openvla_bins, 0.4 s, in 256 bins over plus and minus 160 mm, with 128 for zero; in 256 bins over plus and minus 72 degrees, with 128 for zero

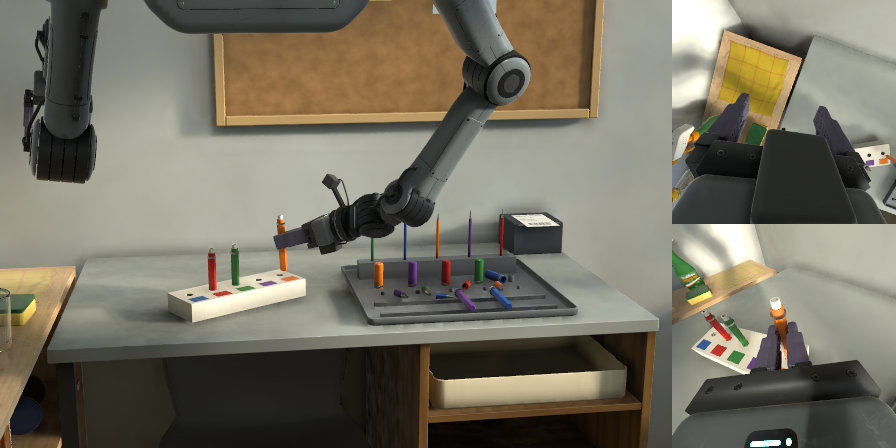R -104 32 1917, -86 23 45, 41 -21 89, 14. L -546 -178 1877, -24 79 57, 94 5 32, 94. Base. Camera 579, 0 -97 -23

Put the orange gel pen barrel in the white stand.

124 131 129 130 124 132 24 128 128 128 128 128 128 255 128 128 128
